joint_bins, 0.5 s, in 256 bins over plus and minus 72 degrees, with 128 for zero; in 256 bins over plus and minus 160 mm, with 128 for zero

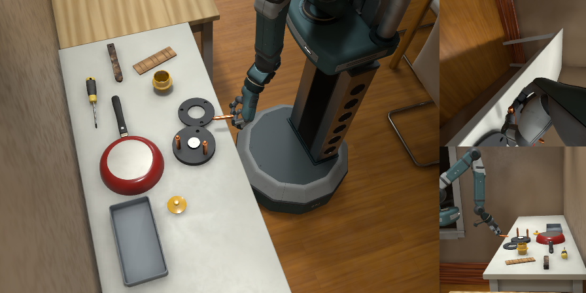R joints -25 42 144 -44 -70, 421 135 52, 55 -37 -75, 22 93 -30, 2, tips 18 33 107, 18 57 108, 7 44 66. Torso joints 755. Base. Camera 793 875 1293, -21 -46 -87, -92 39 2

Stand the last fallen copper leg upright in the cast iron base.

133 124 126 129 160 0 128 128 128 128 128 128 128 129 127 128 128 128 128
